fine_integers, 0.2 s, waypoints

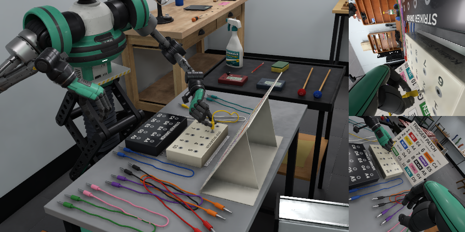R 368 -299 1043, -1 0 -100, 74 67 0, 18, tips 15 30 124, 21 63 125, 4 63 125, -12 64 122, -27 66 109. L 526 88 884, 84 -3 -55, 0 100 -6, 2, tips 15 -34 125, 16 -57 125, 7 -45 63, -10 -43 55, -22 -41 51. Base. Camera 1226 -907 1550, -59 67 -46, 77 63 -7
36783,-29853,104278,-12659,-28675,10,1809,1468,3017,12444,2098,6331,12512,407,6322,12492,-1245,6380,12176,-2748,6622,10933,52599,8789,88408,-356,21510,-576,206,1470,-3414,12468,1586,-5718,12547,657,-4522,6287,-999,-4332,5549,-2178,-4140,5064,0,0,0

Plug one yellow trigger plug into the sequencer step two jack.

36849,-29856,104258,-12656,-28669,16,1814,1464,3020,12447,2095,6337,12510,407,6309,12546,-1247,6374,12179,-2740,6607,10931,52619,8822,88085,-348,21581,-558,0,1838,-4995,11977,1851,-4277,12031,653,-4527,6283,-1013,-4360,5529,-2137,-4139,5063,1,3,-2
